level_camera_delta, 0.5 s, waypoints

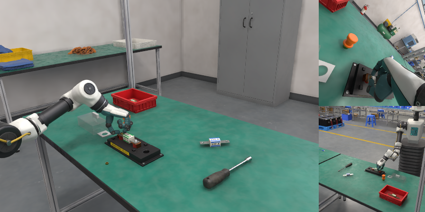R -164 470 954, 12 98 -14, 90 -5 42, 3, tips 17 34 106, 18 60 108, 6 44 67, -10 40 60, -22 41 54. Base. Camera 513, -1 35 94, 100 4 0

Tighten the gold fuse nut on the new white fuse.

R503502503485381517497t500504501i500496499m500500507r500500506l501498506 B500500500
